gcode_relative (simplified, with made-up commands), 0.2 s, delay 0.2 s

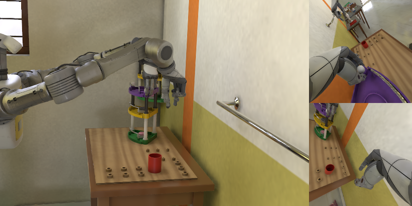R 729 -364 341, 0 0 -100, 77 64 0, 17, tips 15 27 134, 17 75 135, 7 47 80, -11 43 71. L 731 141 282, -2 8 -100, -8 99 8, 20, tips 16 -32 134, 26 -70 136, 7 -67 134, -11 -46 60. Base. Camera 364 -1765 663, 20 95 -22, 98 -20 3

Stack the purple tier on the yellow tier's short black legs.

T1 G91 G1 X0.0 Y0.0 Z0.0 A0.0 B0.0 C0.0 S16.9
T2 G91 G1 X0.0 Y0.0 Z0.0 A0.0 B0.0 C0.0 S18.9
T2 M100 (thumb) -1.5 22.5 7.5
T2 M100 (index) 2.2 -13.7 4.1
T2 M100 (middle) 0.1 -6.1 2.1
